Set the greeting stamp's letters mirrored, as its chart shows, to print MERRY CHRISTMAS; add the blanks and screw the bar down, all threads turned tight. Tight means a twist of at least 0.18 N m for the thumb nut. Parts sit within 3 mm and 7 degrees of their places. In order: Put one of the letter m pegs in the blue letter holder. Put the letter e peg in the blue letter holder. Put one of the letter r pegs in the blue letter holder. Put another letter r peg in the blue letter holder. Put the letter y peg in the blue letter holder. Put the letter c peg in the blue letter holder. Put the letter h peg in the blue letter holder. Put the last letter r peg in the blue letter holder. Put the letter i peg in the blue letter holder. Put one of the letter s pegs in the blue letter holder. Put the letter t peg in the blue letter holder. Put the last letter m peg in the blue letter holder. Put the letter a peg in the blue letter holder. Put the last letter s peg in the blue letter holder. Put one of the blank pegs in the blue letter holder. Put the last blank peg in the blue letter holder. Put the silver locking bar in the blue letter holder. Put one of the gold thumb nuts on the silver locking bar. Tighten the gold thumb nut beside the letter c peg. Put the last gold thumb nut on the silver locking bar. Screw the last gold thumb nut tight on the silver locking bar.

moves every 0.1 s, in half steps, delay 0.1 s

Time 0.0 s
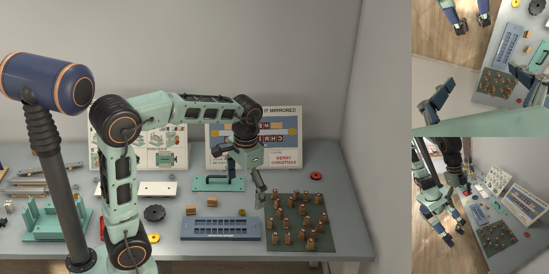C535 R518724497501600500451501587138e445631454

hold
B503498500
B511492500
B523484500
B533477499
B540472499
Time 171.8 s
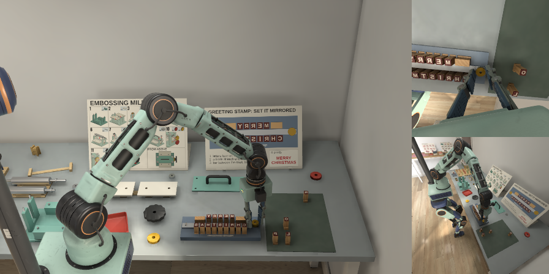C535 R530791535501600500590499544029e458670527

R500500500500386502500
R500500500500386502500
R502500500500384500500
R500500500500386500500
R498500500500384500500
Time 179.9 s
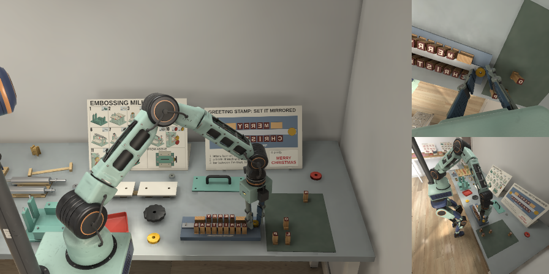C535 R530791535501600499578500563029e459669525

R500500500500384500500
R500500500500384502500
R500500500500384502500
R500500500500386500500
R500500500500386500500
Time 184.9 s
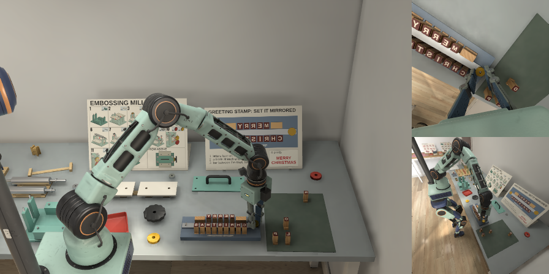C535 R530791534501600500569499572023e460669524

R500502502498618500500
R500502502498616500500
R500502502500616500500
R500502502500616500500
R500502502500618500500
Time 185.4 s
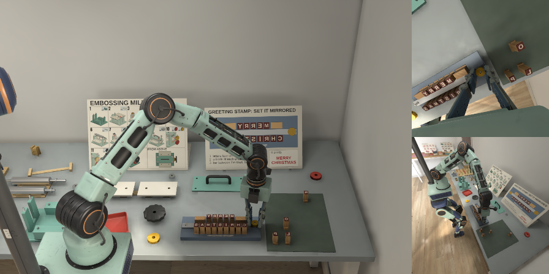C535 R530791534500600500596500473023e456674533

R500502502500616500500
R500502502500614500500
R500502502500606500500
R502502500500586500500
R502502500500550500500
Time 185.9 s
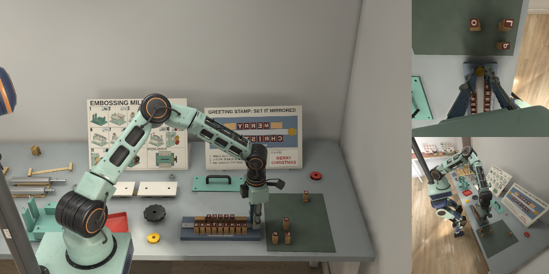C535 R529791535500600500516500401023e452680540

R502502500500518500500
hold
hold
R500502500500500500510
R500502500500500500506
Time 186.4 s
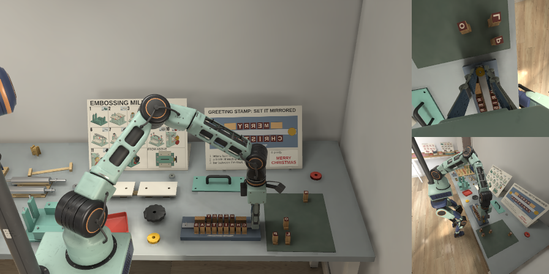C535 R529791535500600500501500400023e451681542

R500502500
hold
R500500498500494500500
R500500498500470500500
R500500500500444500500
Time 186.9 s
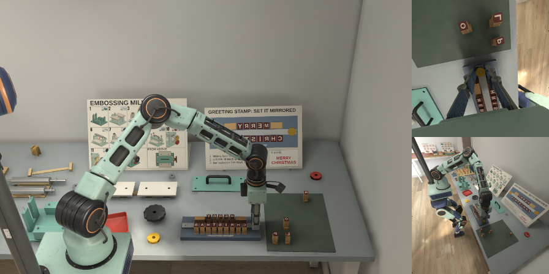C535 R530792535501600500505500400029e451681542

R500498500500424500500
R500498500500414500500
R500500498500408500500
R500500500500406500500
R500500500500406500500
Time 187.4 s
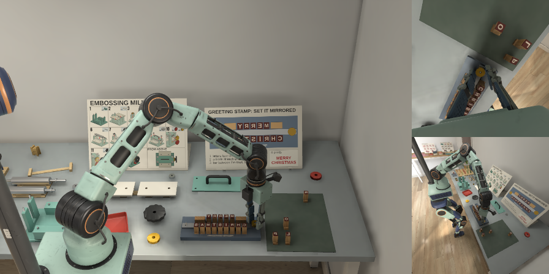C535 R530792535500600500573500431029e454677537

R500500500500410500500
R500500500500418500500
R500498500500430500500
R500498500500458500500
R500500500
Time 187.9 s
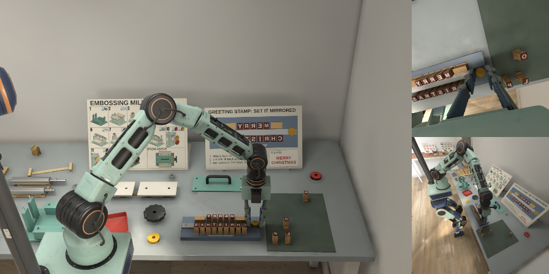C535 R530791535501600500600499499029e456672531

hold
hold
R500500500500500500484
hold
hold
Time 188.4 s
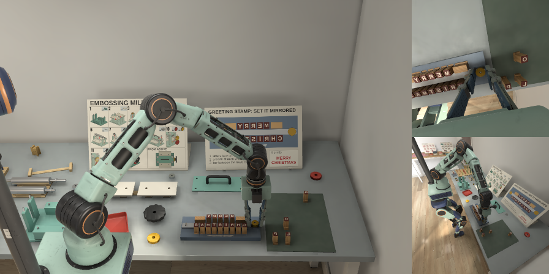C535 R530791535501600500600499501024e457672530

hold
hold
hold
R500500500500504500500
R500500500500520500500
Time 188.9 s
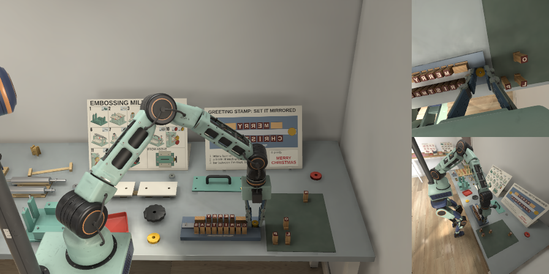C535 R530791535501600500600499501023e457672530

R500500500500538500500
R500500500500538500500
R500500500500528500500
R500500500500498500500
hold
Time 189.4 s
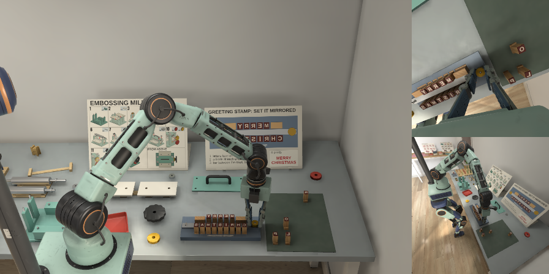C535 R530791535501600500597499477023e456673532

hold
hold
hold
R500500500500498500511
hold
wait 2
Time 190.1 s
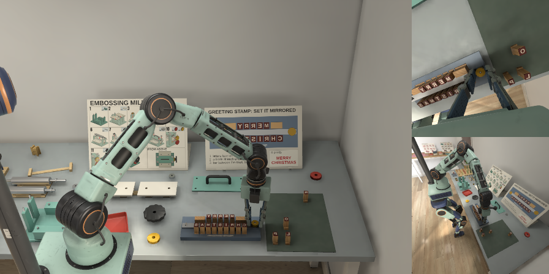C535 R530791535501600500598499482033e456673532

R500498500
R500486500
R498468500
R487458504500496500500
R471456508500492500500
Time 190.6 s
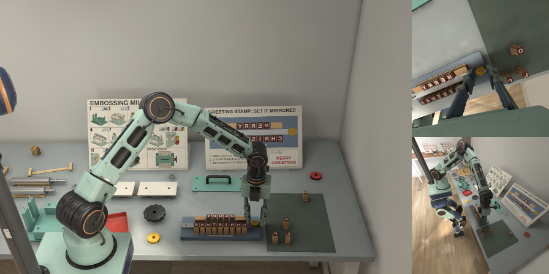C535 R530788535501600500598499483034e455671531

R439468519500482500500
R408482527500472500500
R385492534498460500500
R377498535498450502500
R375500537500442502500
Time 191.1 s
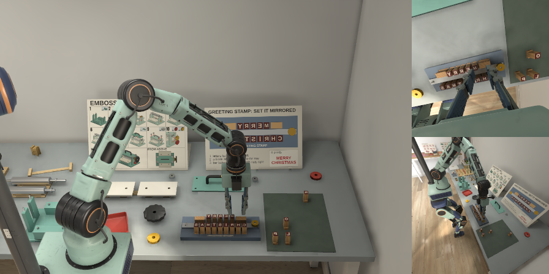C535 R514781539501600500600499500034e440658530

R373500537500436502500
R373500537498430502500
R375500537498424502500
R377500537500420502500
R373500537500416502500
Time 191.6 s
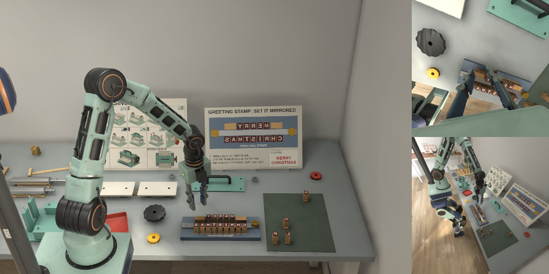C535 R477781550502600500579499561034e422646523

R377500535500416502500
R377500537500414502500
R377500537500412502500
R373500537500410502500
R377500535500414502500
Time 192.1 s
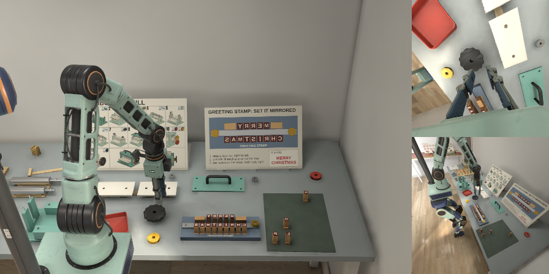C535 R442781560501600501509499600034e410641517

R377500537500414502500
R377500537500416502500
R377500537500418502500
R374500539500420502500
R375500537500424502500
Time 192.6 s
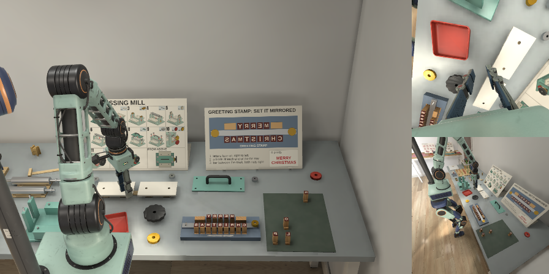C535 R408781570501600501434500575034e401641517

R375500537500430502500
R377500537500438502500
R379504535500446502500
R383510536502452502500
R400522530502462502500
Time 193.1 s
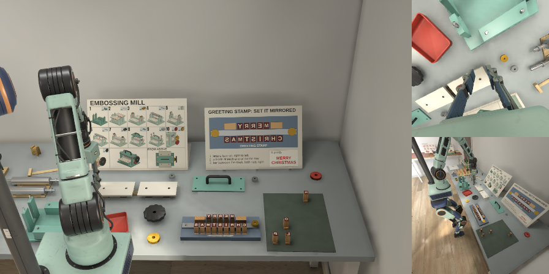C535 R374781580501600500402501522034e391646524

R427534521502474502500
R456536513502484500500
R481530506502492500500
R496518503
hold
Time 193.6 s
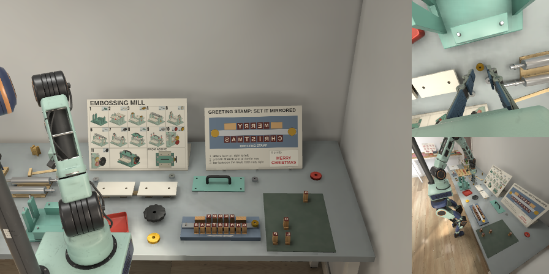C535 R357789585501600501400501499034e382653532

R500500500500500502500
hold
hold
hold
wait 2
R502500500
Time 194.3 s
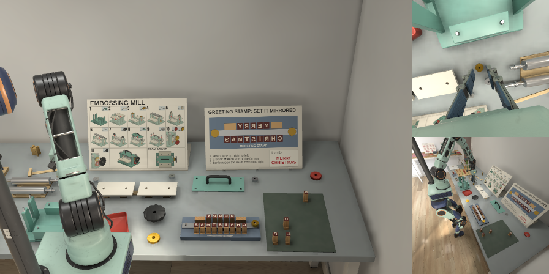C535 R357790585500600501400500499034e383654533

hold
hold
hold
R502510498
R504520499
R504530499
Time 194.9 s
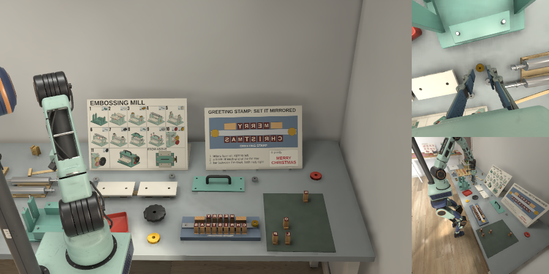C535 R357791585500600501400500499034e383654533

R502532500
R500528500
R498518500
R500508500
R500502500
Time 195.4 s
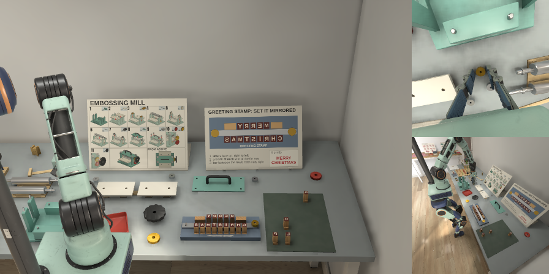C535 R357798585500600501400500499034e381658537

hold
hold
R500500500500498500484
hold
hold
hold
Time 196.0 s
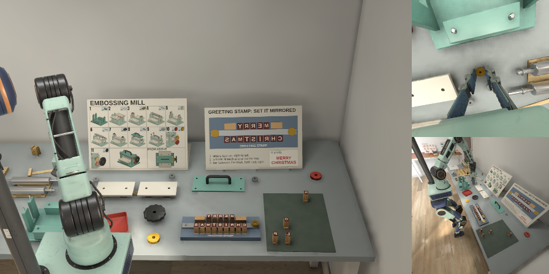C535 R357798585500600501400500498025e381658537

hold
R500500500500502500493
R500490500
R500474500
R506450497
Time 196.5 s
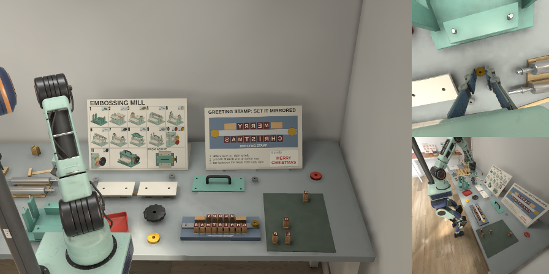C535 R357796585500600501400500499024e381658536

R519424490
R547420480
R579440465
R604468456
R615486452
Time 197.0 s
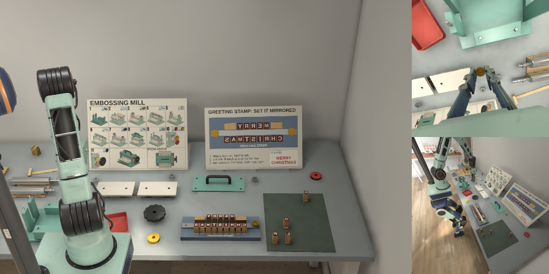C535 R370779580499600502400499498024e390646524

R619496448
R619500448
R619500446498480498500
R617500448498446498500
R613500451500418500500
